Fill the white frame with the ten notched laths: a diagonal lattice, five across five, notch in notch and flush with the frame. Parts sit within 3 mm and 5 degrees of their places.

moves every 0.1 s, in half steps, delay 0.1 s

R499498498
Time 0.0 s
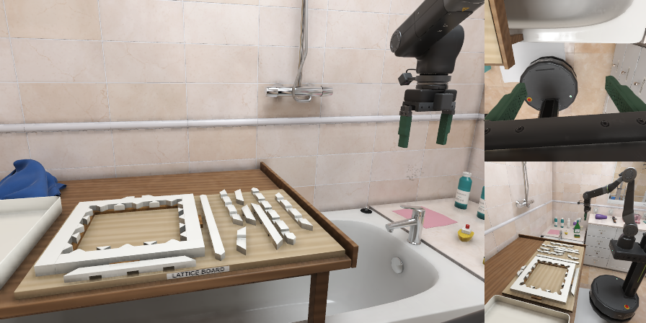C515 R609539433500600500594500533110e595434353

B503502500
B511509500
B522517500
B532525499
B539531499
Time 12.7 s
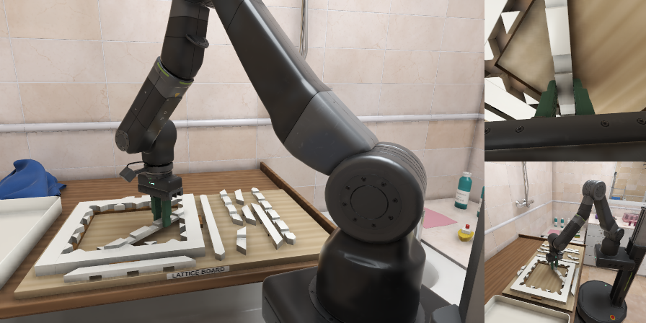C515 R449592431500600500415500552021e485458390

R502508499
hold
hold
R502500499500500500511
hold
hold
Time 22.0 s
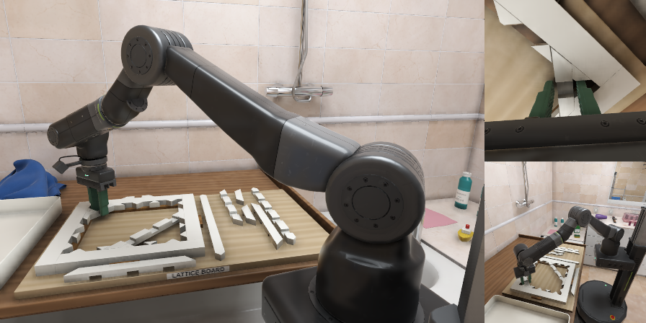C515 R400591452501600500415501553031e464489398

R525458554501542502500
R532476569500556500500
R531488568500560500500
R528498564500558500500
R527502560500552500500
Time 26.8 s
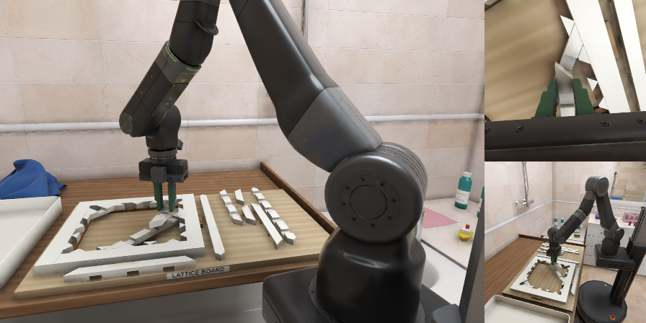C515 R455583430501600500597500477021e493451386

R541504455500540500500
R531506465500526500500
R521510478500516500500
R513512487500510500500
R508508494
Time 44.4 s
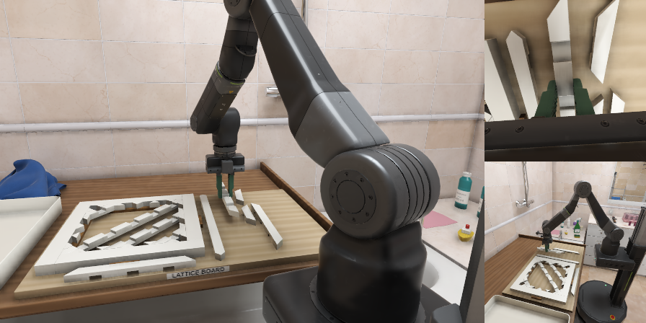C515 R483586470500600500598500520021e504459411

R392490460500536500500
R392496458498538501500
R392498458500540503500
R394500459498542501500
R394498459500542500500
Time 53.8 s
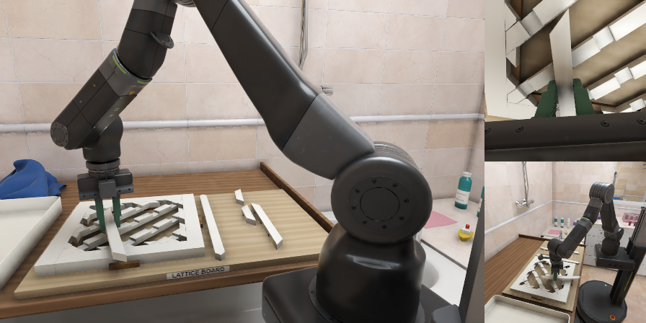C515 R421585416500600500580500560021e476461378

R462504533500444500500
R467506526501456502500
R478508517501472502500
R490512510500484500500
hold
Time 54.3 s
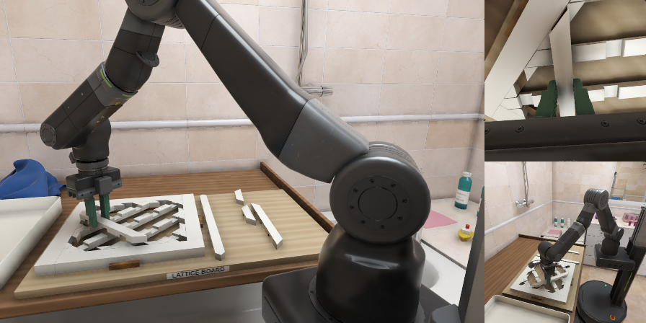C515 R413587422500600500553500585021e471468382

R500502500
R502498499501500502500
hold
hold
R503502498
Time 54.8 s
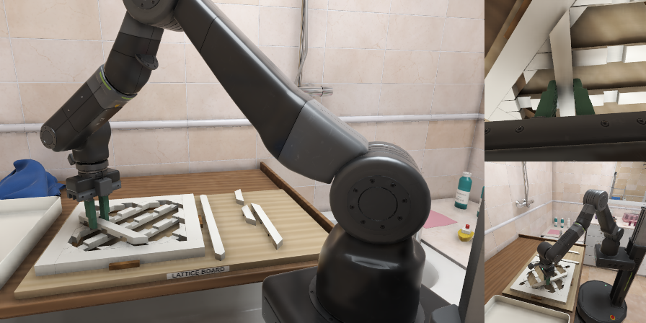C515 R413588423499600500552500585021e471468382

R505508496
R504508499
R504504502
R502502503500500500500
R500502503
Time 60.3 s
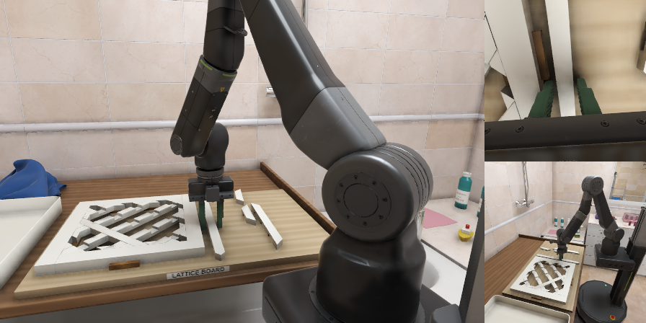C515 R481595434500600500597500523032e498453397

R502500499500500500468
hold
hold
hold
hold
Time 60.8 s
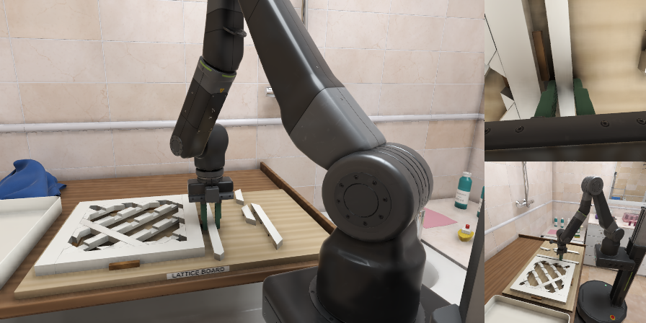C515 R481595434500600500597500523021e498453397

hold
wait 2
R499470498500498500500
R489442496500492500500
R447446491501472502500
R400468487500450500500
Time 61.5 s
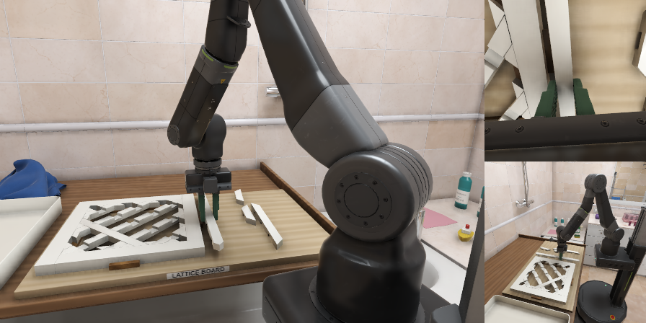C515 R475586433500600500594500533021e500449391

R384486485500438500500
R386494485500434500500
R400498487500442503500
R413502487500452503500
R433504489501466502500
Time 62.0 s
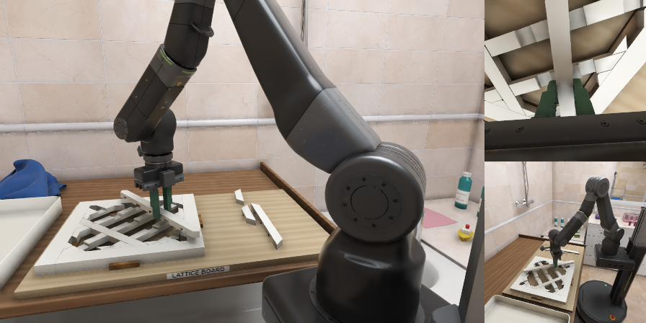C515 R446585429500600500562500578021e487455387

R451506493500478500500
R472510497498486501500
R485512497500492503500
R493508498501498502500
hold
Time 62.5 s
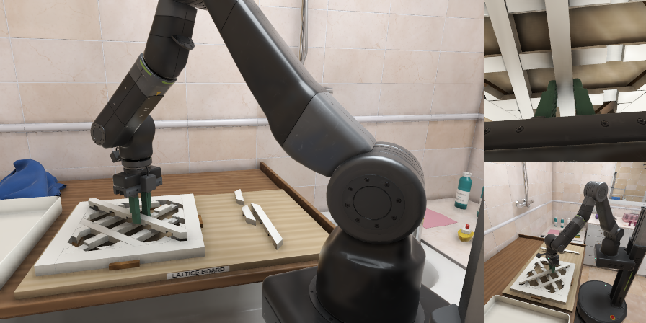C515 R437588428500600500552500585021e482459386

hold
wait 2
R503502500
R501508502
R501508502
R502504503
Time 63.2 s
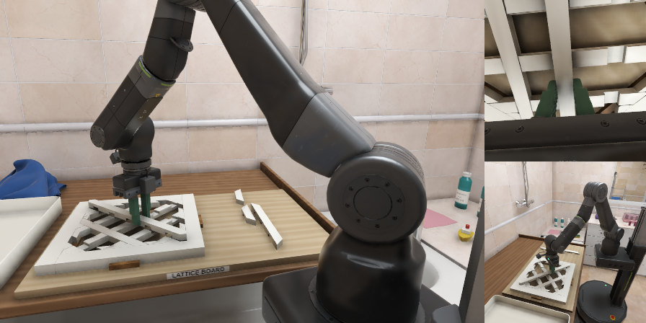C515 R437589428500600500552500585021e481460387

R506502501
R506502498
R505502496
R502504496
R500508497
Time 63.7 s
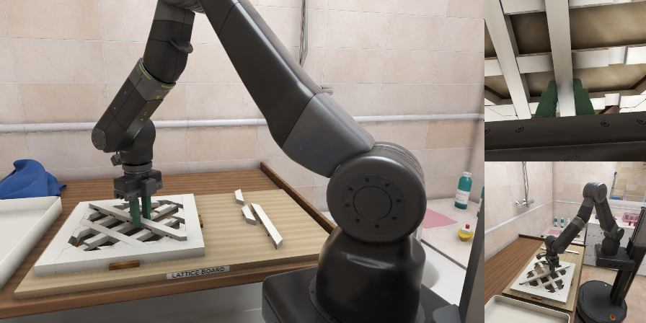C515 R437590428500600500552500585021e481461387

R502512499
R503510500
R503506500
R502502499
hold
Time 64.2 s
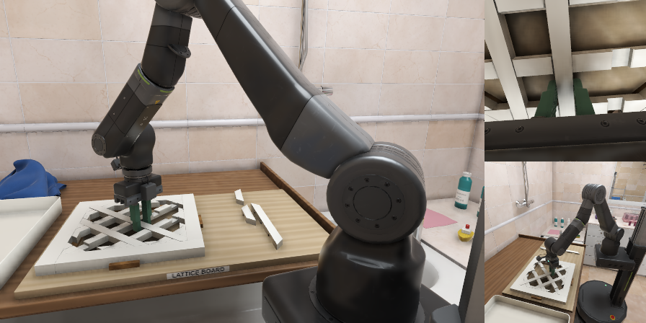C515 R437593429500600500552500585021e479462388

hold
R502500499500500500511
hold
hold
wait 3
R504484502501498502500
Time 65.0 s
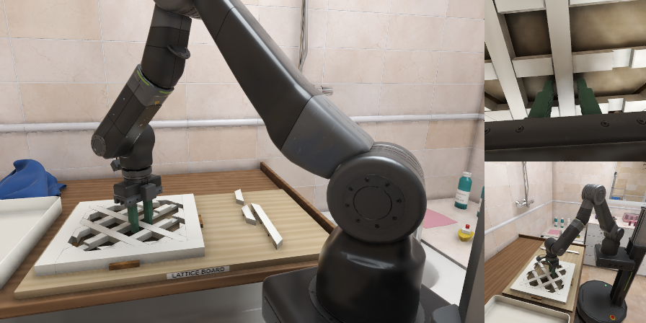C515 R437593428500600500552500585032e479462388

R508462504501494502500
R526452520500480500500
R553462547500458500500
R568476563500444500500
R567488562500438500500
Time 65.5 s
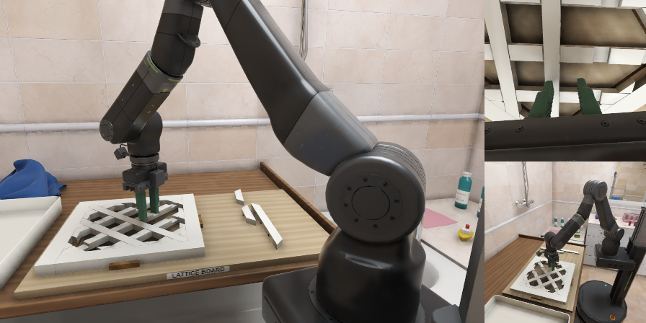C515 R445585436500600500531500595032e488456391

R560494557500436500500
R557498552500436500500
R557498549502438499500
R554498546502438499500
R552498546500436500500
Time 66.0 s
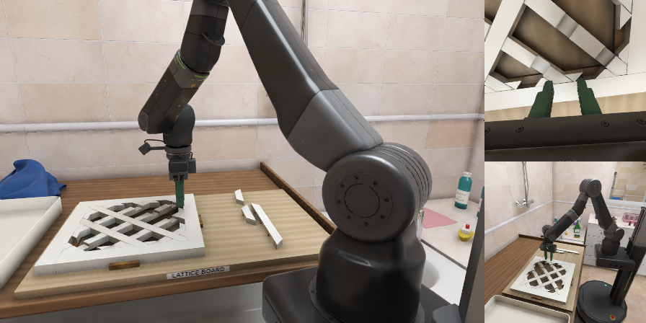C515 R461584451500600500471500596032e496456400

R550498547500436500500
R550498547501436502500
R552498546501436502500
R553498547502436499500
R554500549502438499500
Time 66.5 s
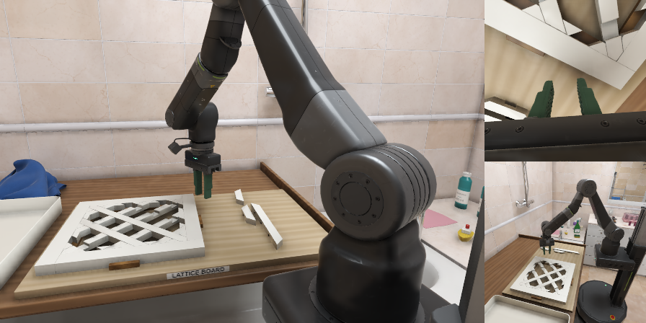C515 R475584465500600500421500561032e503457408

R558500551500438500500
R562500556500436500500
R559502555503442500500
R554504549503452500500
R547506540500462500500
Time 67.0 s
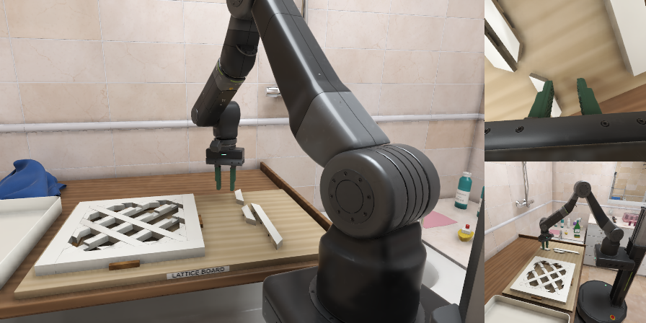C515 R491584480500600500400500508032e510460418

R535508531500474500500
R523510523500484500500
R513514510502490499500
R507514502
hold
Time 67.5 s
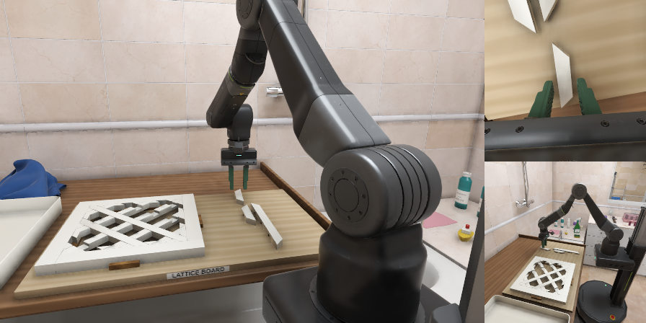C515 R498588487500600500401500488032e512464422

hold
hold
R499510498
R499522498
R500522497
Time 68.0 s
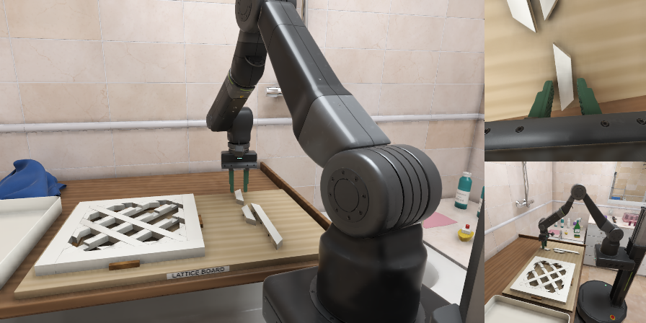C515 R498591487500600500401500489032e512465424

R502512499
R502504499
hold
hold
R500498497500500500468
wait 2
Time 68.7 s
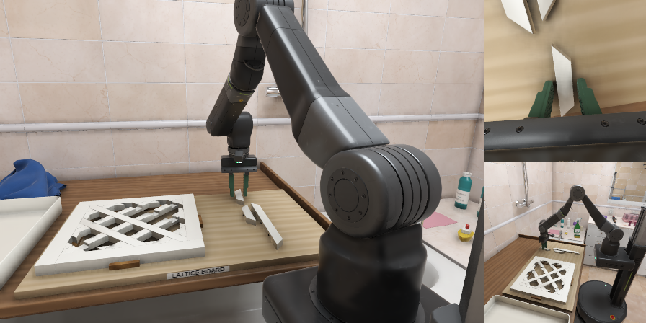C515 R498593487500600500401500489032e511466424

hold
hold
hold
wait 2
R500470500
R495446497500508500500
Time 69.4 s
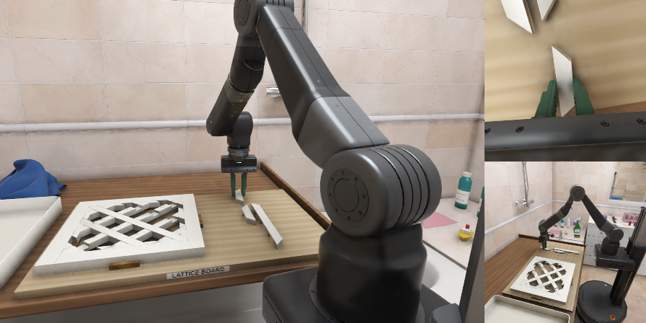C515 R498592487500600500401500489021e512465423

R472450484500532500500
R448470473498554501500
R442484469500564500500
R448490473500566500500
R453494476498566501500
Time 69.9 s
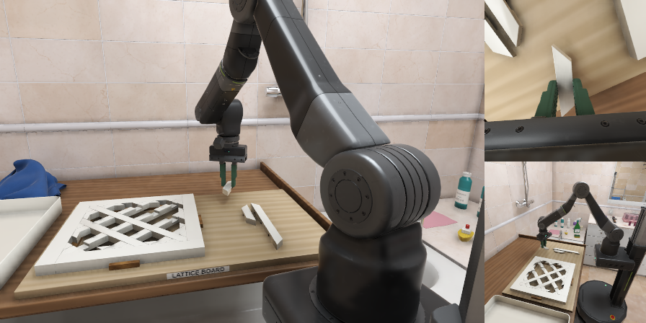C515 R487582481500600500405500531021e507460416

R456498476498566501500
R457498478500566500500
R460498478500566500500
R460498478500566500500
R460498478500566500500
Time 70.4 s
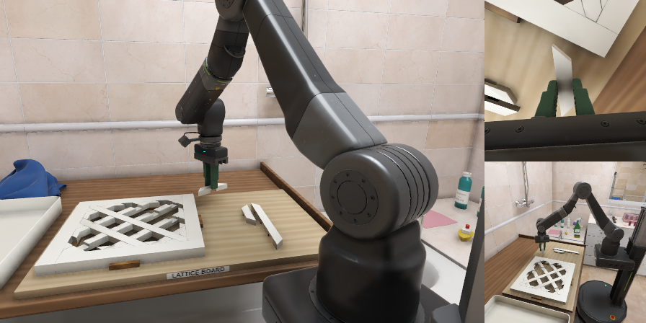C515 R474582475500600500442500581021e501461412

R460498478500566500500
R457498478500566500500
R457498478500566500500
R456500476498566501500
R452502474498566501500
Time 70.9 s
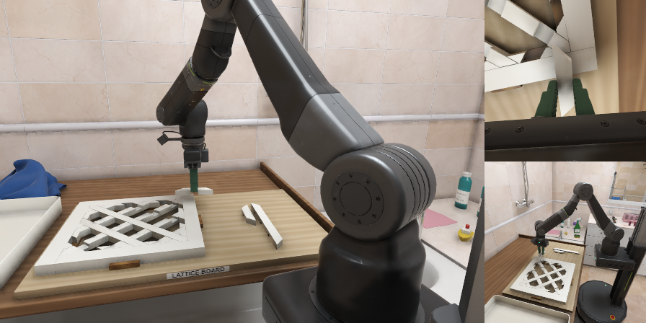C515 R462582469500600500502500600021e495462408

R450502473500562500500
R455504475500550500500
R464506480501538502500
R477508487501526502500
R488510492500514500500
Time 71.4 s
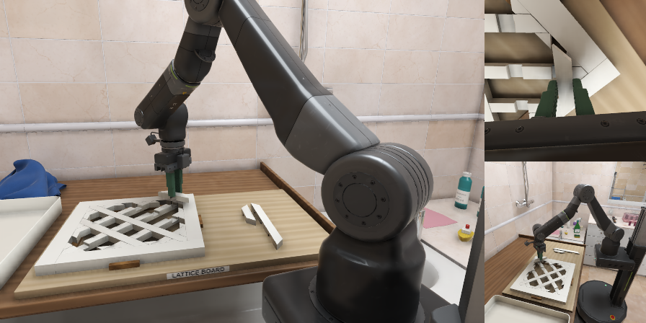C515 R450584463500600500549500587021e489464405

R496508495498506501500
hold
R503498500500500500500
hold
hold
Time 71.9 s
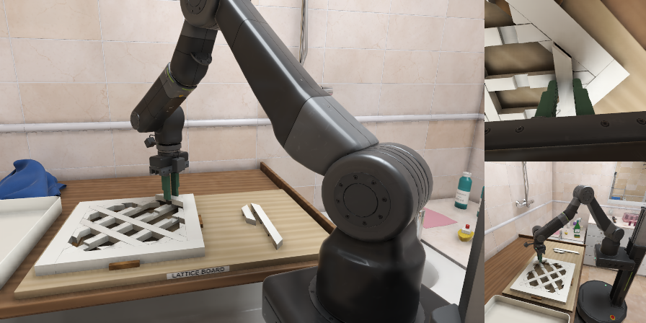C515 R449585463500600500553500585021e488465405

R501504502
R501508502
R500508500
R500504497
R502502496
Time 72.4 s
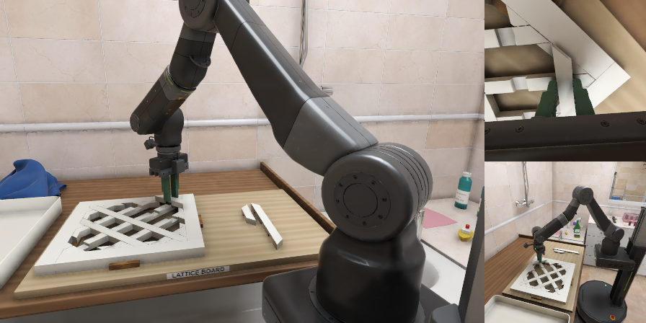C515 R448587463500600500552500585021e488466406

R505502496502500499500
R506504498
R506504501
R501504502
R500506500
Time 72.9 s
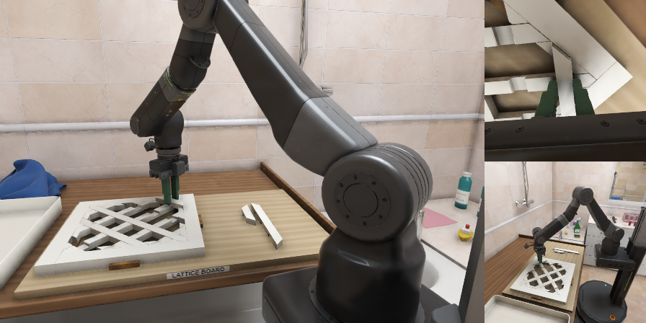C515 R449588463500600500553500585021e487467406

R502506499
hold
hold
hold
R502498499500500500511
hold
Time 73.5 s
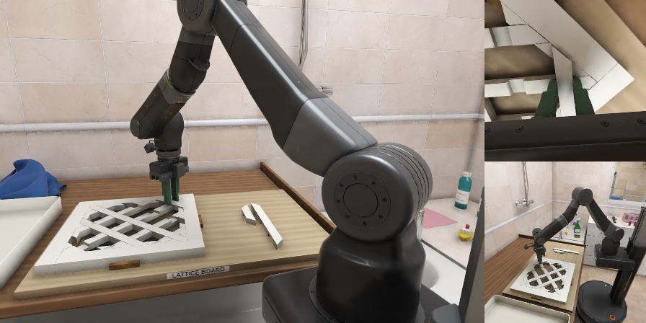C515 R448590463500600500552500585021e487467407

hold
hold
R503494500
R504488502
R509488508
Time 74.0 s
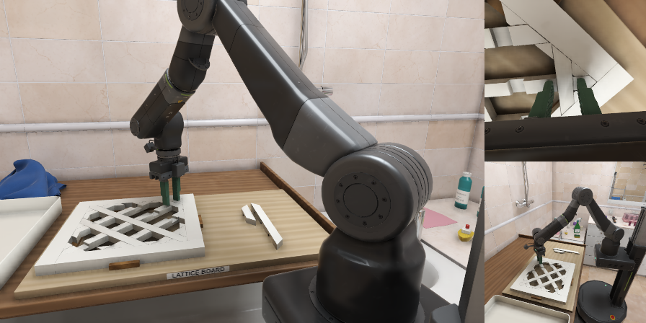C515 R449588463501600500552500585032e487467406

R516496520
R516504523
R509512511
R510502497500502500500
R521478488500506500500
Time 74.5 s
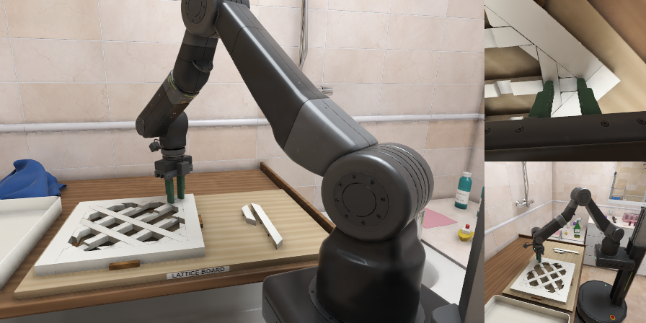C515 R451590467501600500553500585032e488468409

R546466474499512498500
R576472458496520495500
R593484447495528494500
R602492442495532494500
R604496441492536493500
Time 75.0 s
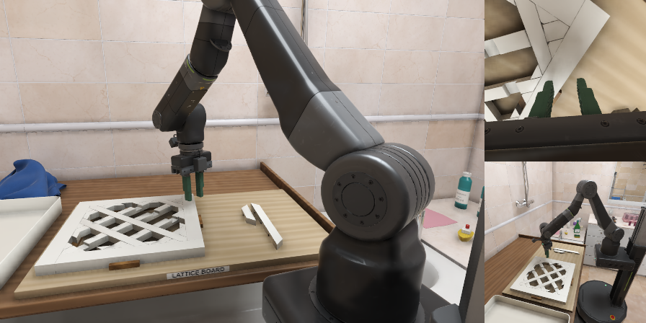C515 R472584455504600497570500572032e499456403

R602498439492538493500
R601498441492540493500
R602498439489540493500
R601498441491536495500
R596500444492532496500
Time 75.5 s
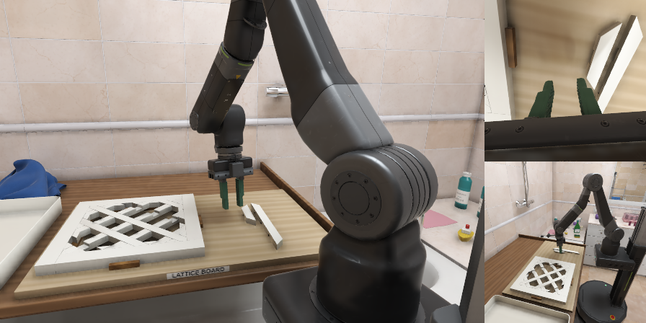C515 R500584439506599487591500541032e512447399

R586502450492528496500
R569504458493520498500
R554506468496514498500
R540508476498510497500
R528510483499506498500
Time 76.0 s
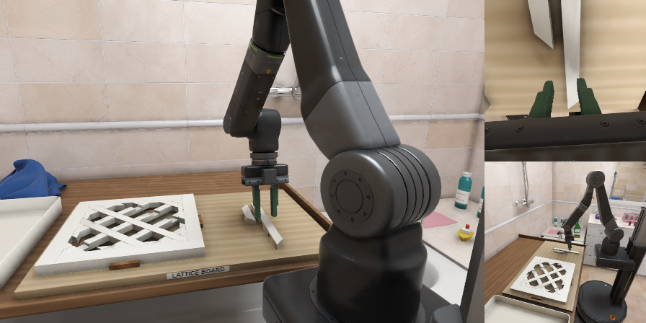C515 R518585428505598480597500524032e520444399

R515514490
R506512495
R502506499
hold
hold
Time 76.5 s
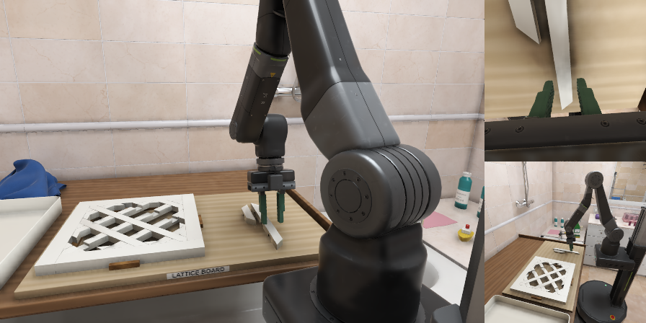C515 R520588427505598480597500523032e520445401

R497512512514500504500
R493526523528502506500
R494528518528500506500
R496524508519500505500
R501516502510500503500
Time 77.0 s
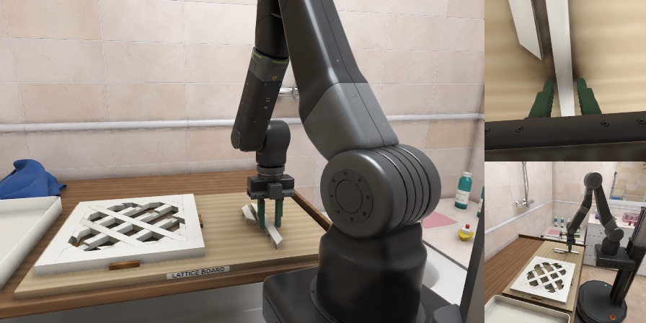C515 R519594431500600498597500522032e517447403

R502508499
R502502499503500500500
hold
hold
R500498500500500500468
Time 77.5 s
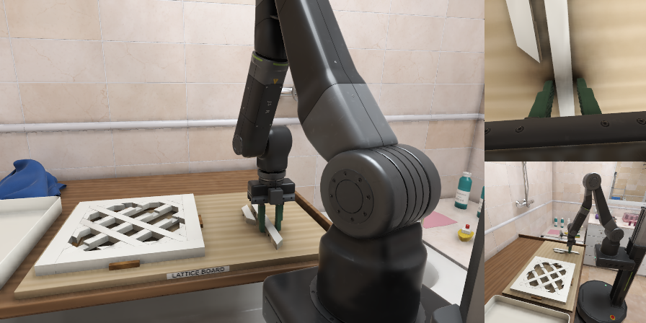C515 R519595431500600500597500522032e517448404

hold
hold
R500500497
hold
hold
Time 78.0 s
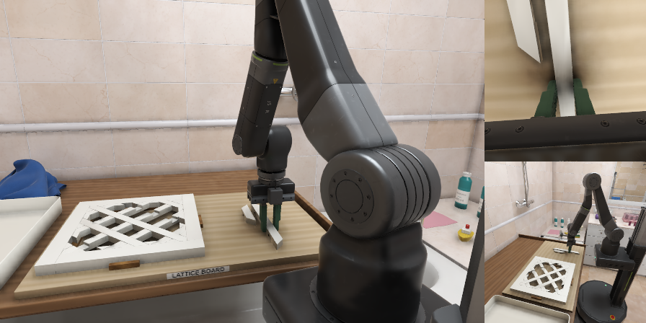C515 R519595431500600500597500522021e517448403

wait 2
R499470498
R488444502500496500500
R447450507500486500500
R401468517500474500500
R378484520500464500500
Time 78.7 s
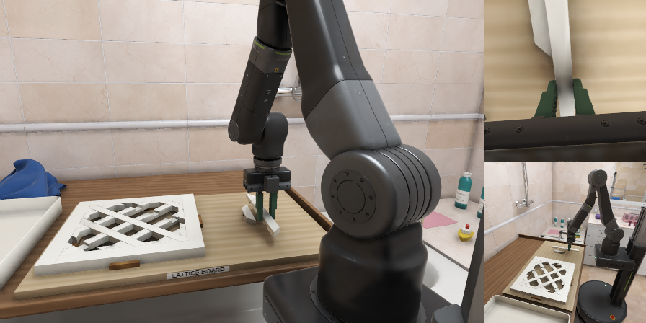C515 R510586433500600500595500530021e516443394

R374494521498458501500
R375498520498454501500
R375498520500452503500
R375500520500454503500
R380500519501458502500
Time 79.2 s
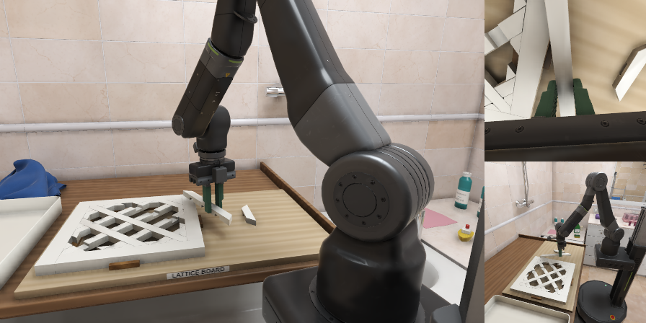C515 R475584438500600500575500566021e500450393

R396502516501464502500
R414502514501474502500
R435504511500482503500
R452506507500488503500
R472510504500494500500
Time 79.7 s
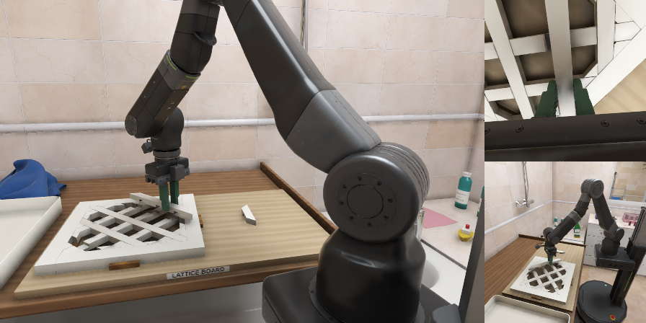C515 R450585442500600500554500584021e488458394

R486512501500496500500
R493506501
hold
hold
hold
hold
